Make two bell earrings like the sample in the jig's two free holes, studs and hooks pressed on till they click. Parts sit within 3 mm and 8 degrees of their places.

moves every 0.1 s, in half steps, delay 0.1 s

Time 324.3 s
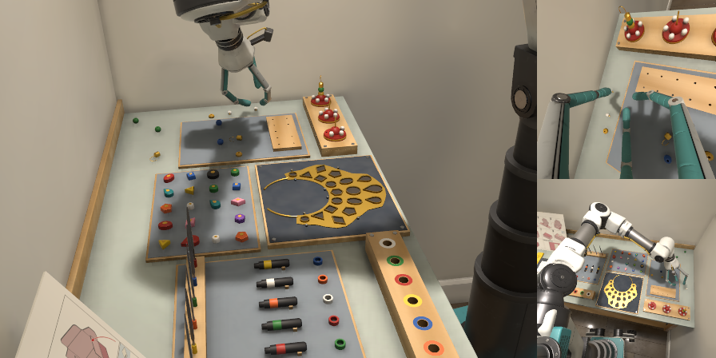C532 R482647586514590542490544411040t500460699i517510699m483510699e478552465

R437508585479470520500
R448518569485476515500
R467532545489484511500
R485538520
R496526505
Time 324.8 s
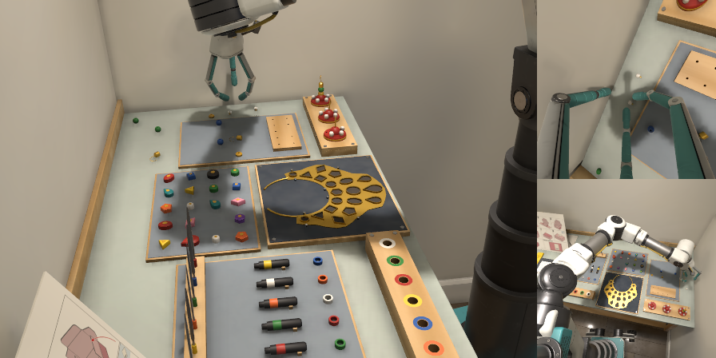C532 R473652596502594534498534406040t500460699i517510699m483510699e482562482

hold
hold
hold
R504498500
hold
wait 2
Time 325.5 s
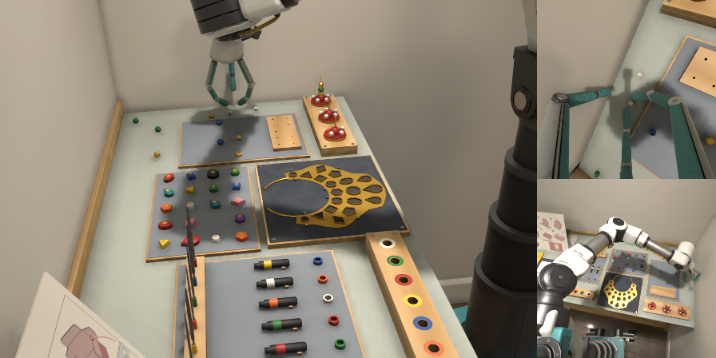C532 R472654596501594534499534406040t500460699i517510699m483510699e482562483

R503496497
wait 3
R498504499
R492512499
R489522500
R489526500
R492526499
